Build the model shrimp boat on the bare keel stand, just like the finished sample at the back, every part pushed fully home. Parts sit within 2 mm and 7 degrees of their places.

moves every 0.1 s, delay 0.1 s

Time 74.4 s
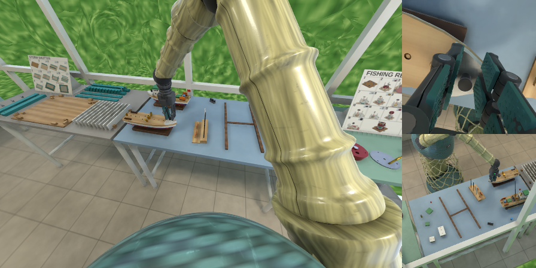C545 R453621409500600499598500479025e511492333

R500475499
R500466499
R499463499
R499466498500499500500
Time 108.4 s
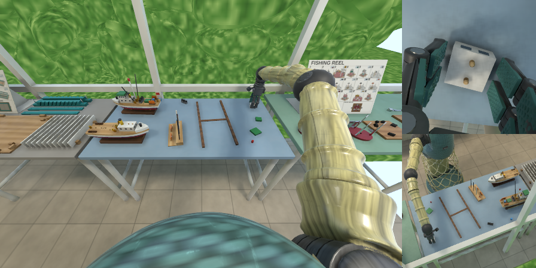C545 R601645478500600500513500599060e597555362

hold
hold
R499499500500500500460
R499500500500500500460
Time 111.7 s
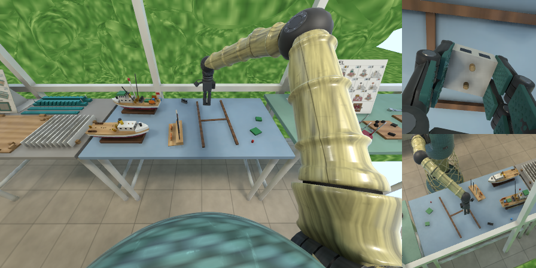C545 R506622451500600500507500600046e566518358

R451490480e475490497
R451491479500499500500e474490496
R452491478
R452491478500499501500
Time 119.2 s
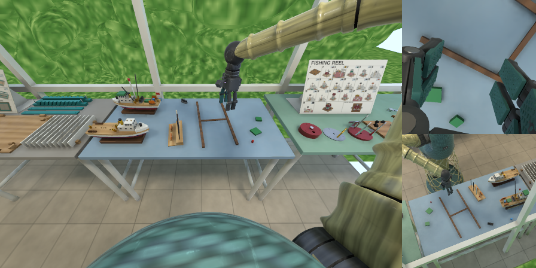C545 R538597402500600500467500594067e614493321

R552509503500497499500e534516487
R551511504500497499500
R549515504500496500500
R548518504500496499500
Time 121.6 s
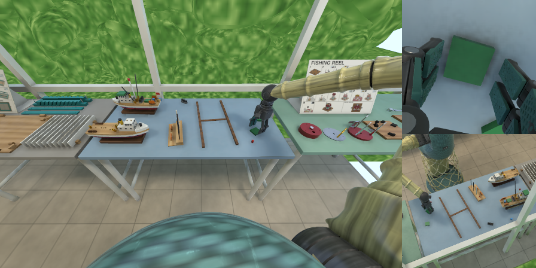C545 R586641406500600500453500588067e642522318

R500513499500500499500
R500514500
R499510500
R499505499
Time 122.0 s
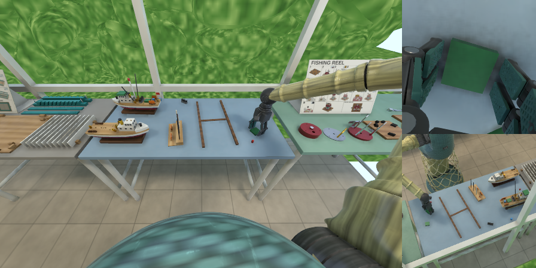C545 R587647405501600500453500588067e640523321

hold
hold
R500499500500500500460
R500499500500500500460
R500499499500500500460
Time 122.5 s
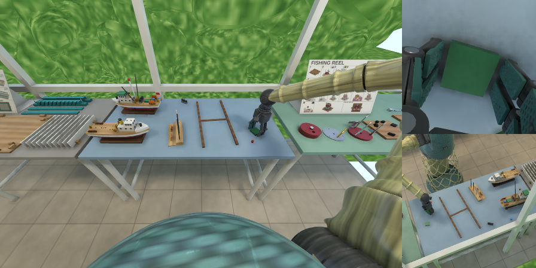C545 R587647405501600500453500588061e640523321

R499499499500500500460
R499500500500500500490
R499500500500500500490
R500499500500500500490
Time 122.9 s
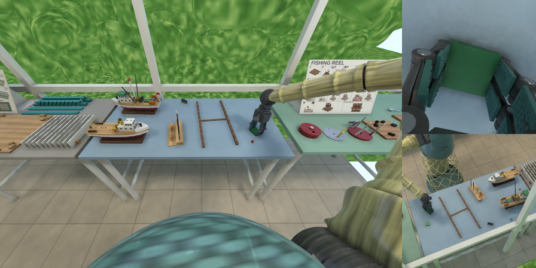C545 R586647405501600500453500588052e640523321

hold
hold
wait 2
R498484500e504497493
R497467499
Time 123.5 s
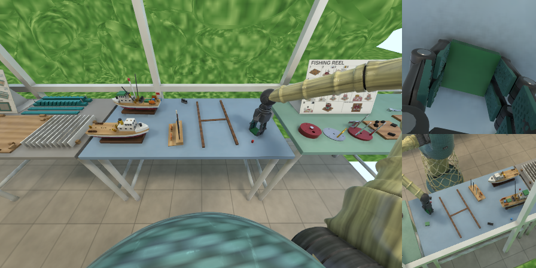C545 R587646405500600500453500588052e641523319

R494454499500501500500
R490449499500502500500e499480486
R482449499499503500500e495479490
R476453498499503499500e489478495
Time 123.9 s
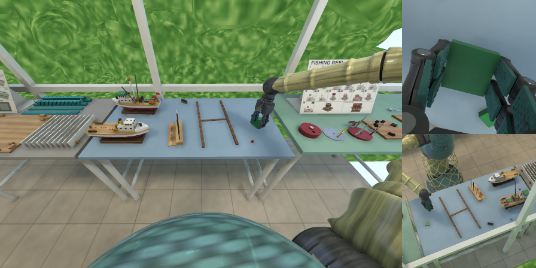C545 R583626405500600501455499589052e641514313

R467459498500503499500
R459465497500504500500
R454471496499504500500
R451478496499504500500e472481511
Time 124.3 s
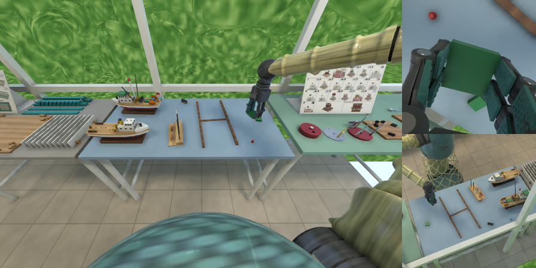C545 R568609404501600501460500591052e631503315

R449483497500504501500e471484513
R448486497500503501500e469484513
R447488496500503501500e467484514
R446491496500504501500e465486514
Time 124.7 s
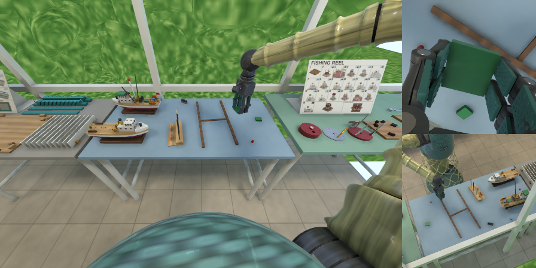C545 R548602403501600500464500593052e620497319

R447493496500504500500e463487514
R447494496500504500500e463489514
R446495496500504501500e462490513
R446496496500504501500e461491513
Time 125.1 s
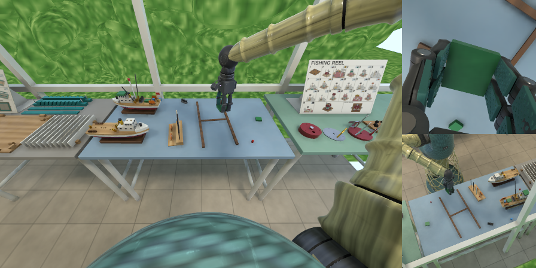C545 R522599401501600500471501596052e599490327

R446497496501504501500e460493512
R446497496500504501500e459494511
R447498496500504501500e458496511
R447499496500504500500e458497510
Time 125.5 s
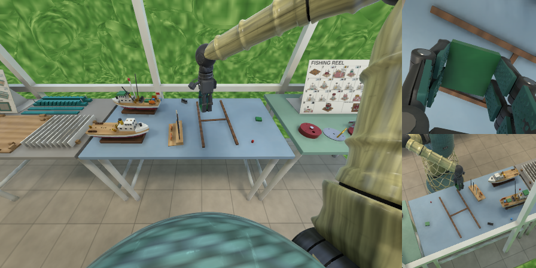C545 R498597399501600500477501597052e580487333

R446500496500504500500e457498509
R446499496501504501500e457499508
R446500496501504501500e457501507
R447500496500504501500e456503506
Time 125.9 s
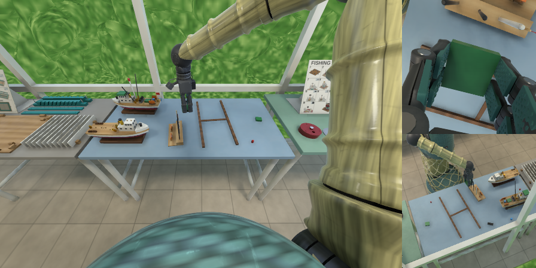C545 R474598397501600500483500599052e560487337

R447501496500504501500e456505505
R446502496501504501500e456506504
R446502496501504500500e455508503
R447502496500504500500
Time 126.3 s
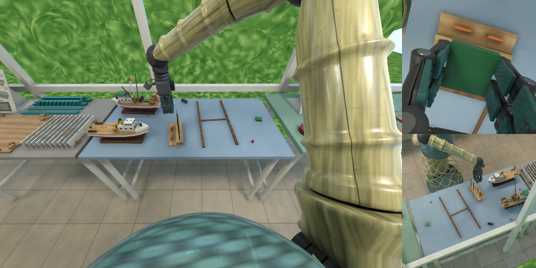C545 R450598396501600500489500599052e539490339

R447503496500503501500
R447504496501503501500
R447505496501503501500
R446506496500503500500e456518500
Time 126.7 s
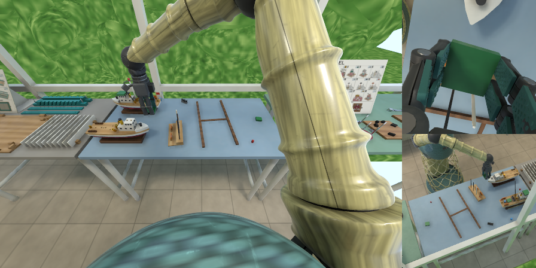C545 R429599394501600500494501600052e524493339

R447509496500503500500e457522501
R451513497501503501500
R463517497501503501500
R477519498
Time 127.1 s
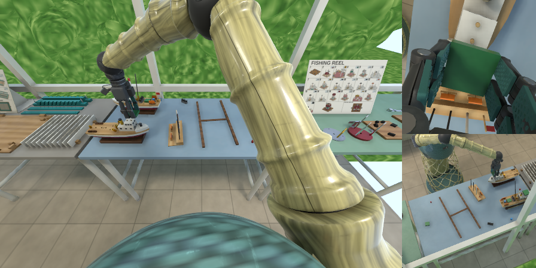C545 R404604392501600500499501600052e501505339

R490513500
hold
hold
hold
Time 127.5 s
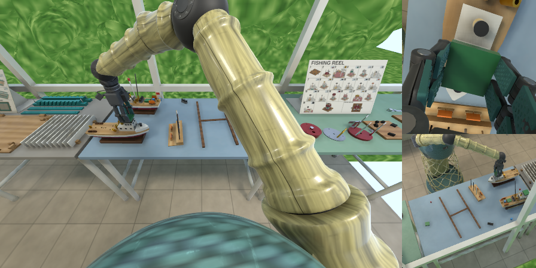C545 R400609392500600500500500600052e498507339

hold
R500500500
hold
R501500500
hold
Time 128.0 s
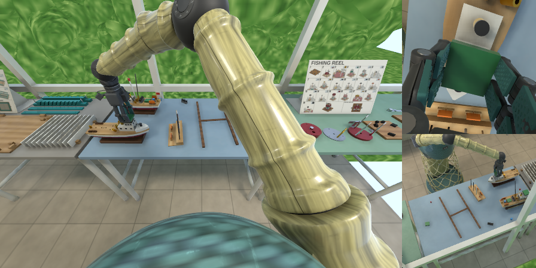C545 R400609392500600500500500600052e498507339

hold
hold
R501502499500501500500
R501505499
R501506499
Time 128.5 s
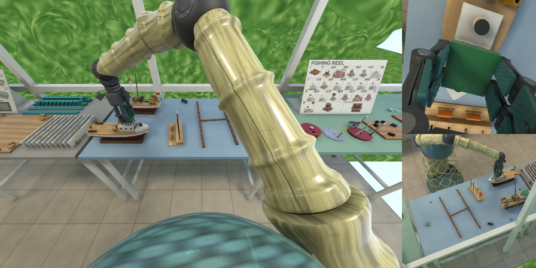C545 R400610392500600500501500600052e498508340

R501506499
R500506499
R500506500
R500504500
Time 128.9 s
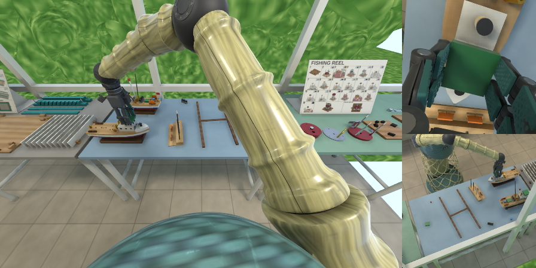C545 R400613392501600500501500600052e498508340

R500503500
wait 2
R500502500
R500500500500500500510
R500500500500500500508
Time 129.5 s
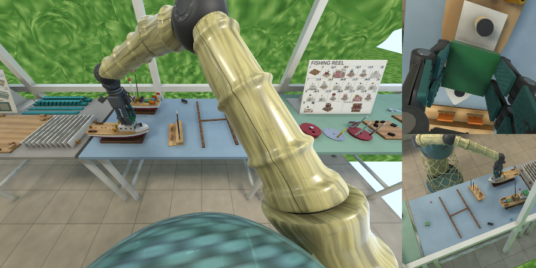C545 R400613392501600500501500600052e498508340

hold
hold
R500497500
R499487500
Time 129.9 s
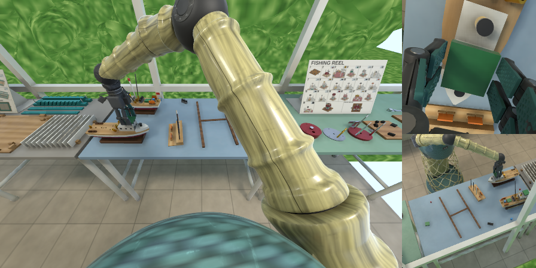C545 R400613392501600500501500600060e498508340

R501476500
R512469502500502500500
R524469505500505500500e522480497
R537477509500508500500e531480500
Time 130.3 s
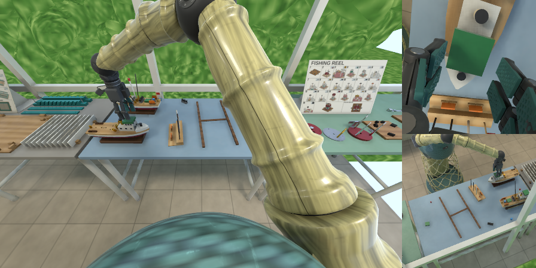C545 R405600393500600500505500600060e504501338

R546486511500509500500
R550492511500510499500
R550495511499510499492
R551498511499510500500
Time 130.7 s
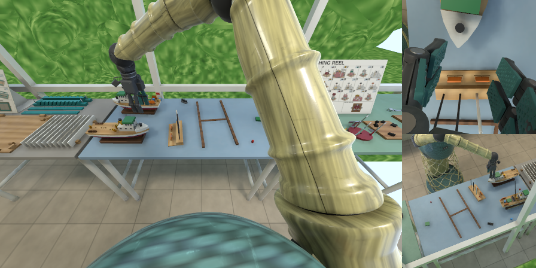C545 R427596398501600500519500598059e519493337

R551499512500511500500e536487499
R551499511500512499500e534489498
R551500511500511499500
R550501511500511500500
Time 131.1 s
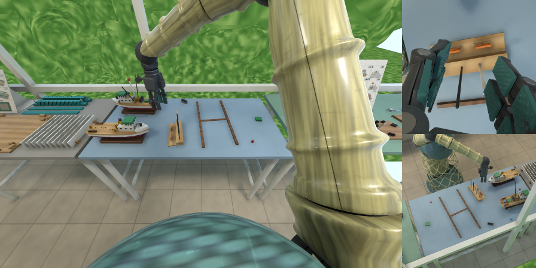C545 R447596402500600500534500594052e531488336

R551501512500512500500
R551502512500513499500
R550502511500513499500
R550503510500512499500e530496497
